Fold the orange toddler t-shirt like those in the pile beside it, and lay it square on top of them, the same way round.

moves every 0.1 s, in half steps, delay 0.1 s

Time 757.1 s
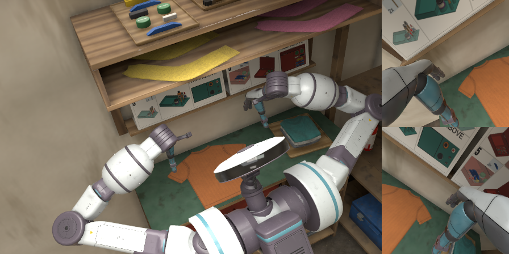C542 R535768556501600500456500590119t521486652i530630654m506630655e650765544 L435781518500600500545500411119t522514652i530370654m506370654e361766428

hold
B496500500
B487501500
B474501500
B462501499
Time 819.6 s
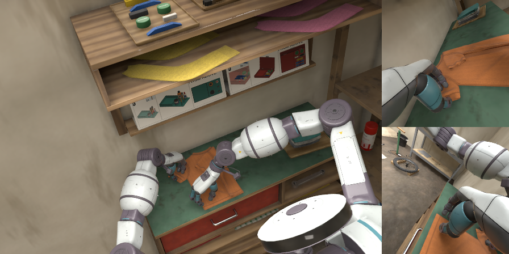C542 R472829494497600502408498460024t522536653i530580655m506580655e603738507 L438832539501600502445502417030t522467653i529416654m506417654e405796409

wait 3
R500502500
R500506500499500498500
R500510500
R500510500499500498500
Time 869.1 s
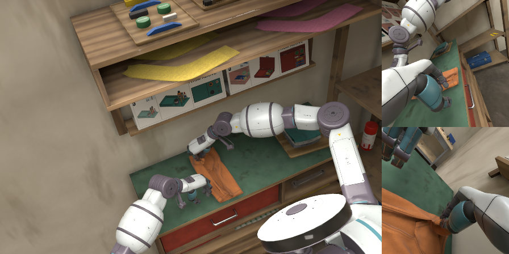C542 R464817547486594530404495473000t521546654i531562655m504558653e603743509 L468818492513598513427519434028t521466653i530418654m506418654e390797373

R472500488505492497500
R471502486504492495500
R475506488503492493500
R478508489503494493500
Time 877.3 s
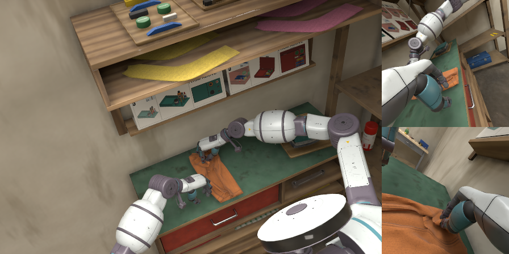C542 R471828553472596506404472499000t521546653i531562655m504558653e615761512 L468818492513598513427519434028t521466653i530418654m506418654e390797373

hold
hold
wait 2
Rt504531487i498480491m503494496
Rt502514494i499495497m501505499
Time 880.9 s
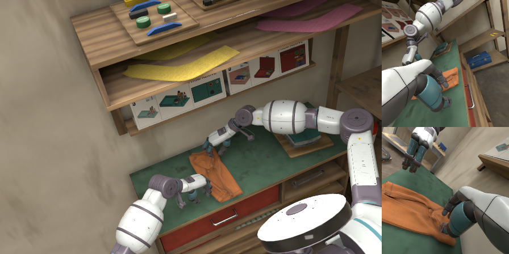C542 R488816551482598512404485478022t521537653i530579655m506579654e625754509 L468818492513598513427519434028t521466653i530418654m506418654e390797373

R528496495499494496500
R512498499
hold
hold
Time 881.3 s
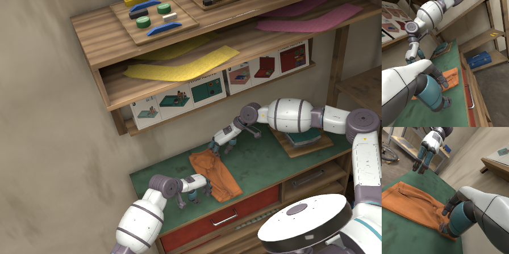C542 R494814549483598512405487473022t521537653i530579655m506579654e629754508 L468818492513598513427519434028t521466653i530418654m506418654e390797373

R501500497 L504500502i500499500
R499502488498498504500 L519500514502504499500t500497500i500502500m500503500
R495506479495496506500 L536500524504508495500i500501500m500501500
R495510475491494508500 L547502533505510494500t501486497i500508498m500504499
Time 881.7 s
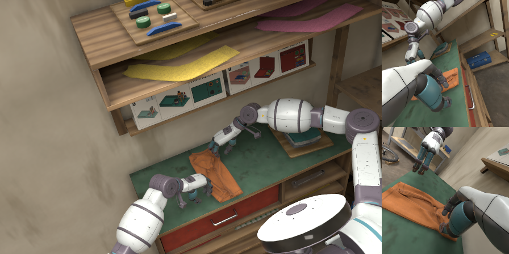C542 R493814548482598511405486472022t521537653i530579655m506579654e629755508 L469818493514598514426519435028t521466653i530418654m506418654e391797375

R492510471492492510500 L549504536507512493500t500499500i500501500m500501500
R494512470491492511500 L551506535506512491500t500497499i500502500m500502500
R492512471489490512500 L549506536508514490500t501491498i500506499m500504499e521522544
R493516473489490512500 L545508534509514492500t500503501i500499501m500500501
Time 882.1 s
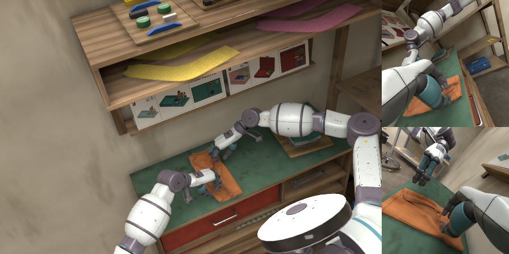C542 R492816542475597504408478469022t521537653i530579655m506579654e632760508 L480819501521597516422526443018t522460652i530422654m506421654e395802385

R493518476489490512500 L540510530509514492500m500499501
R495520479488492511500 L536512524506512491500t499509502
R497520485490492510500 L525512519506510491500m500499500
R499520491493494507500 L515512511505508494500
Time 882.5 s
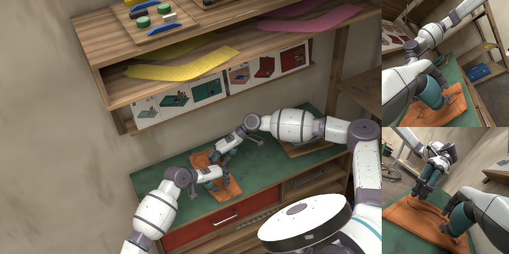C542 R490820536467594494412467464022t521537653i530579655m506579654e633769509 L490821508528594519419534452020t522462653i530421655m506421655e399808393

R499522496496496505500e500518500 L508514504504506495500
R499522498498498504500 L503516501
R500522500 L500520500
R500522500 L500522500
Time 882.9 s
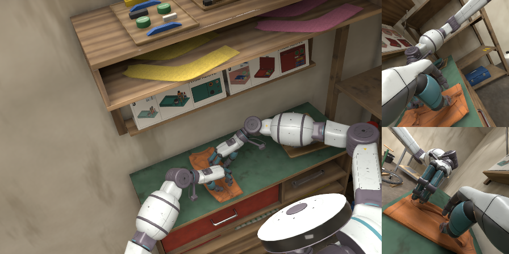C542 R489825535463592490415462463022t521537653i530579655m506579654e633775509 L492824509533592520418538457022t521463653i530421655m506421655e402812394

R500522500 L500522500
R500520500501500497500 L500522500
R500516500 L500520500
R501510502 L498512497
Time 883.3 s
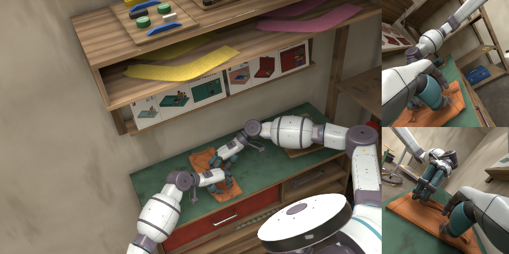C542 R489829535464593490415462463022t521537653i530579655m506579654e632776509 L492828509533592520418538457022t521463653i530421655m506421655e402814394

R504504502 L495502493
R504502502 L494502492
R504502502 L494502492
R505500504t500498501 L495500489e490490490
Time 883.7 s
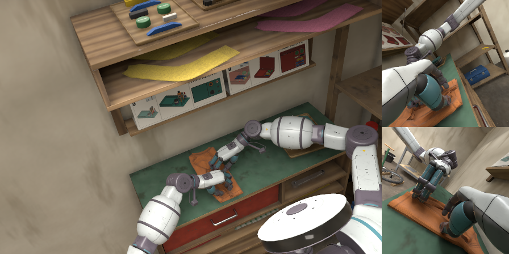C542 R490830535464593490415463463020t522538653i530579655m506579654e632777509 L491830508533592520418538457021t521462653i530421655m506421655e402815392

R505500504t500497501 L494500487498500501500t500502501e490492485
R505500504t500496501 L492500488e494496487
R505502504 L492500488
R505502504 L493502490500500500500
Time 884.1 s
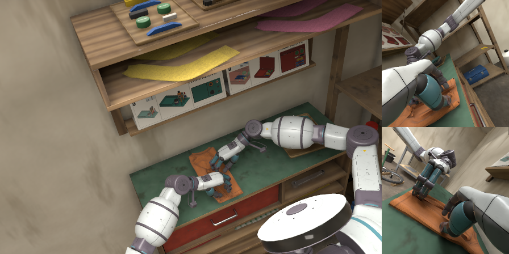C542 R491830536464593490415463463020t522538653i530579655m506579654e633777509 L490830506532593520418538457022t521463653i530421655m506421655e400814390

R505502504t499496501 L493502490t501502500
R505502504 L496500491
L497500492
hold
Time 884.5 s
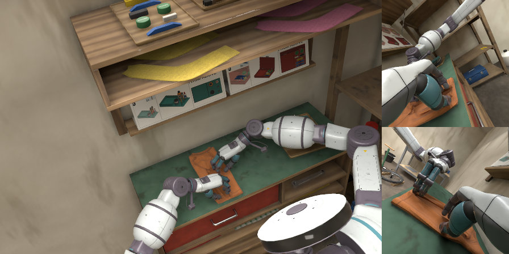C542 R492830536464593490415463463021t522538653i530579655m506579654e634777508 L489830503532593520418538457022t521463653i530421655m506421655e399814387

R501502502t499495500 L497502499t501502501
hold
hold
hold
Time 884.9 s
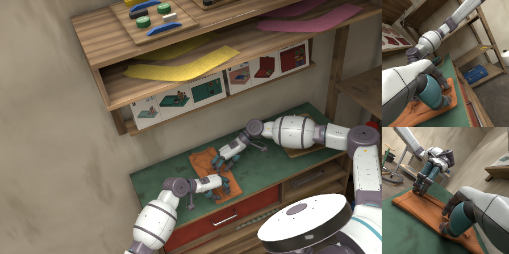C542 R492830536464593490415463463021t521537653i530579655m506579654e634777508 L488830503532593520418538457022t522463653i530421655m506421655e399814387

Rt499496501
R500502500 Lt500503500
R501502497 L501502497
R504502495 L504502495
R504502492 L504500492
R505502489 L505500489
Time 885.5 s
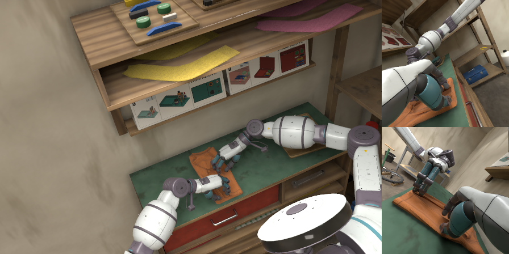C542 R492830536464593490415463463022t520537653i530579655m506579654e634777508 L489830502532593520418538457022t521463653i530421655m506421655e399814386

R504502488t501496501 L505502489
R504502488t502497501 L505502489
R506502488t503497501 L506500488t501501500
R505502487 L506500488
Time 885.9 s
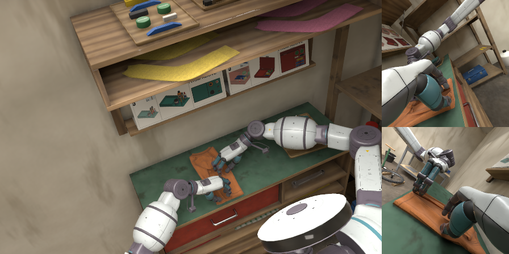C542 R493830534464593490415463463023t519536653i530579655m506579654e636776508 L489830500532593520418538457023t521464653i530421655m506421655e398814385

R505502487t504497501 L505502487
R505502487t504498501 L505502487
R505502487 L505500489t502501501
R505502487 L505500489t502501501
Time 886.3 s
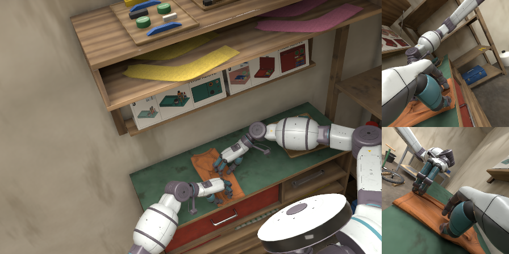C542 R495830531464593490415463463023t520536654i530579655m506579654e638776507 L491830497532593520418538457023t521464653i530421655m506421655e398814383

R504504488t503498500 L505500489
R504504488t503499500 L505502489t502500500
R503502491 L504502492
R504502492 L503500493
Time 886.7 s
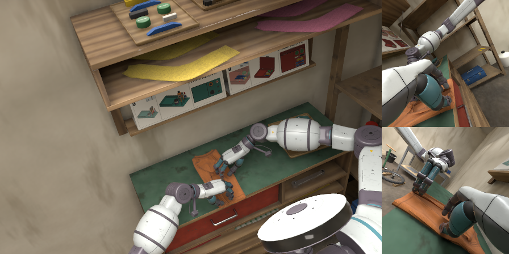C542 R496830529464593490415463462022t521536653i530579655m506579654e640776507 L492830495532593520418537457023t521464653i530421655m506421655e397814381

R503502493 L501494497
R503502493 L500488500e496488501
R502502492 L500482500t500501500
R503502493t501499501 L500480500t499500500
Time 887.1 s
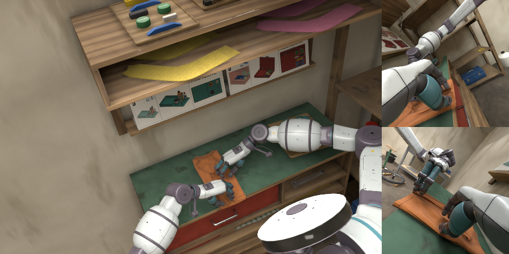C542 R496830527464593490415463463022t522536653i530579655m506579654e641776506 L492828494532593520418538457023t523464653i530421655m506421655e396812381

L500488500
hold
Rt501498500
Rt501498500
R499502498 L502500499500498500500t499502500i500498500m500498500
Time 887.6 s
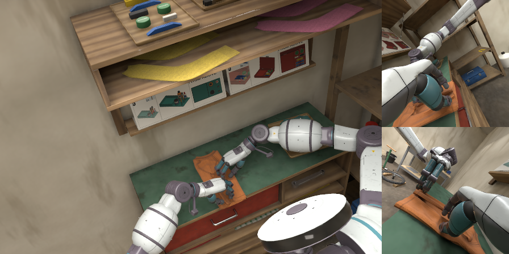C542 R497830527464593490415463463022t522537654i530579655m506579654e641776506 L492826494532593520418538457023t522464653i530421655m506421655e396811382

R499496498 L503496498503492498500t499505500i500494500m500494500
R500490500 L505494497506484498500t499509500i500491500m500491500
R500484500t500499500 L505494494506480498500t500511500i500489500m500489500
R500482500t499500500 L505494494506480498500t500509500i500491500m500491500
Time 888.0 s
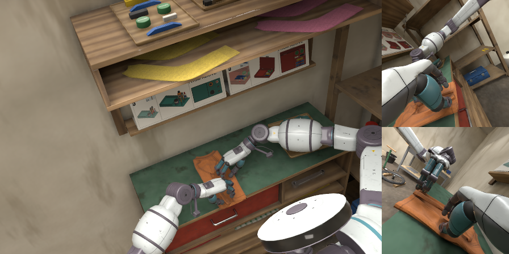C542 R497829527464593490415463463023t523536654i530579655m506579654e641775506 L493825494531592524422539451036t521470653i530414655m506414655e395811378

R501482502t499501500 L505496494508478497500
R502484503 L505496494508478497500
R504484502 L507494493508478497500
R505484504 L508492494508476497500
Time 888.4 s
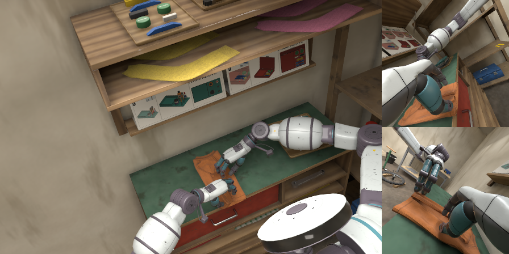C542 R497825527464593490415463463022t522536654i530579655m506579654e642774506 L494824493529590533430543443049t521477653i530407655m506407655e394810373

R510486508 L508494494509474496500
R515488511 L508494494509474496500e502516482
R521488517 L508496494509474496500
R529488524 L508496494509474496500
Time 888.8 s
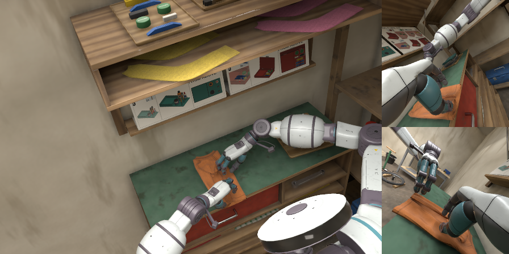C542 R500822529464593490415463463022t522536654i530579655m506579654e644772505 L495822492523587544445549432050t521477653i530407655m506407655e394814368

R537490528 L508498494509472496500
R540490530 L509498496511472498500
R544490535 L509500496511470498500
R548492538e520496491 L508500497511468498500
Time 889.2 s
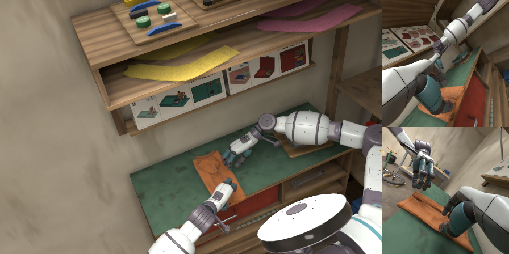C542 R508819535464593490415463463022t522536654i530579655m506579654e648773503 L497822492515583554461555426050t521477653i530407655m506407655e399827368

R550494541e522496490 L509500499511468498500e539566517
R552494540e520498491 L509502499511468498500
R550496541 L511504498509468496500
R548496538 L511502498509468496500
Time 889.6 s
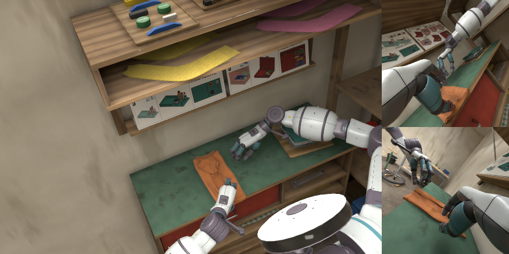C542 R517818542464593490415462463022t522536654i530579655m506579654e652773502 L498821491506579562478561424050t521477653i530407655m506407655e405837370

R545498534 L509502499509468499500
R540500530 L509504499509468499500
R521500517 L510506500509470499500
R506500505 L508506502509472499500e560550531
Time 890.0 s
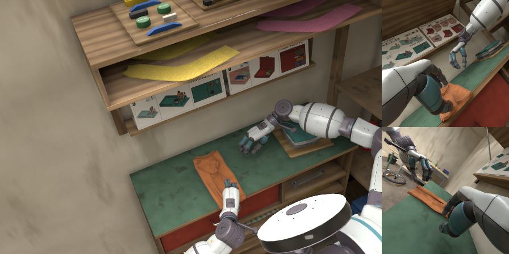C542 R527817550464593490415462463022t522536654i530579655m506579654e655773500 L499821491494574567498567426050t521477653i530407655m506407655e418852376

L507504500506474498500
L506504498504476499500
L506504501504480499500
L506506501504482499500
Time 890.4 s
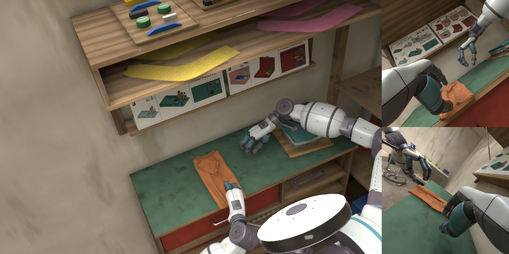C542 R528817551464593490415463463022t522536654i530579655m506579654e655773500 L500822491482570569513571431050t521477653i530407655m506407655e430862381

L504508502504486499500
L504512502503490501500
L501516502503492501500
L501520502503492501500e511508495
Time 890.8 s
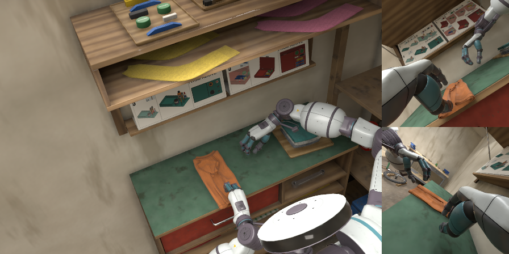C542 R528817551464593490415463463022t522536654i530579655m506579654e655773500 L501823491476568569521573435050t521477653i530407655m506407655e437867383

L501524502500494500500
L501524502500496500500
L501526502502496499500
L499526503502496499500
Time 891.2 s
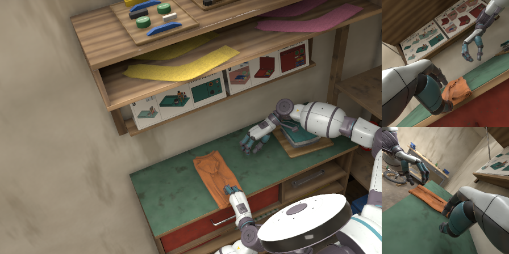C542 R528817551464593490415463463022t522536654i530579655m506579654e655773500 L501828492472568568524574437050t521477653i530407655m506407655e439869381

L499526503502496499500
L499524503500496500500
hold
hold
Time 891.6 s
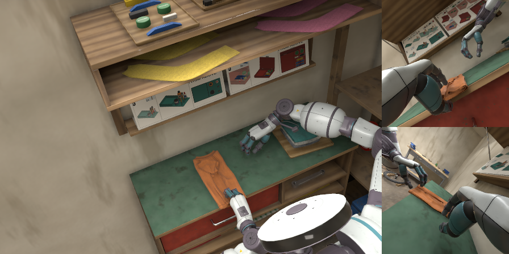C542 R528817551464593490415463463022t522536654i530579655m506579654e655773500 L501833492471567568526574438050t521477653i530407655m506407655e441872378

L500500500e497496502
L499506503e496496501
L499510506e498500497
L499514506e501502494
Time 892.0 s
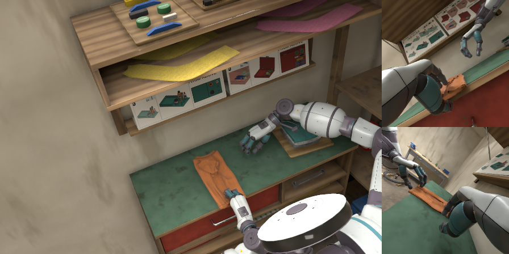C542 R528817551464593490415463463022t522536654i530579655m506579654e655773500 L501834492471567568526574438050t521477653i530407655m506407655e441871378

L501518504e502502492
L501520504e500504490
L502520503e500504490
L501520502e500502490
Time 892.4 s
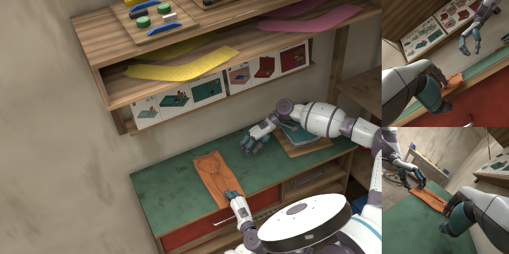C542 R528817551464593490415463463022t522536654i530579655m506579654e655773500 L501838494470567568526574438050t521477653i530407655m506407655e441872376

L501516502e499502491
L498510501e499502496
Le499500498
Li500502500
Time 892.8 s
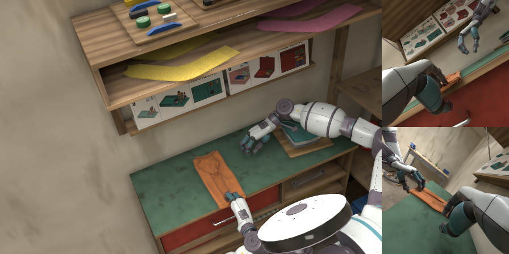C542 R528817551464593490415463463022t522536654i530579655m506579654e655773500 L501840494471567568526574439051t521477653i530405655m506406655e441872375

hold
R498502501 Lm500502500
hold
Li500503500
hold
L498504501
L500502500m500502500
L502502496i500503499
L503502493i500504499m500503499
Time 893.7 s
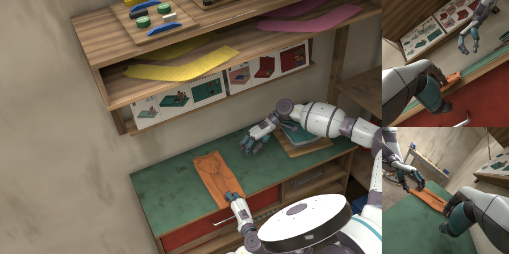C542 R527817551464593490415463463022t522536654i530579655m506579654e655773500 L501840493471567568526575439051t521477653i530406655m506406655e441872375

L505502489
L505502487
L505502487
L504502488
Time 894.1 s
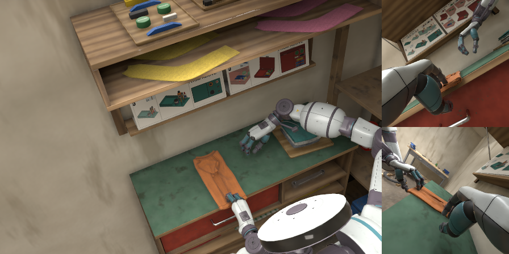C542 R527817551464593490415463463022t522536654i530579655m506579654e655773500 L502840491471567568526574439050t521477653i530407654m506407654e442873374

L503502491
L503502493500498500500
L502502496
hold
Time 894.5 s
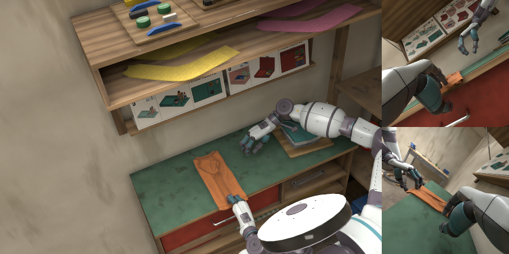C542 R527817551464593490415463463022t522536654i530579655m506579654e655773500 L503840490470567568527575439050t521477653i530408654m506407654e442874373

hold
Li499502500
L500500500500500500500t500497500i500503500m500503500
L498498501504500502500t500494500i500505500m500506500e492494498
L497496502507500503500t500490500i500508500m500509500
R500500500 L496494505509500503500t500497500i500503500m500503500
